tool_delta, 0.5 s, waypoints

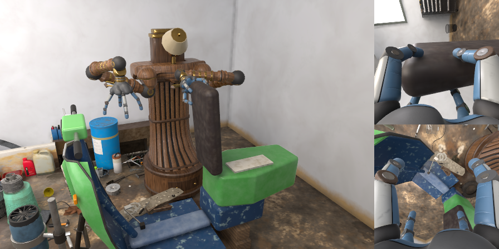R -389 571 1595, 0 100 0, 93 0 37, 195, tips 0 -110 179, 109 0 179, 0 109 179, -109 0 179. L 65 484 1630, 39 24 -89, -65 76 -9, 113, tips 0 67 178, 62 6 178, -10 -65 179, -67 -9 178. Camera 1390, 0 39 92, 100 0 0

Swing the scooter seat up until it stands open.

R500501500 L514521503500498506525t500517500i521496500m506486500r485507500
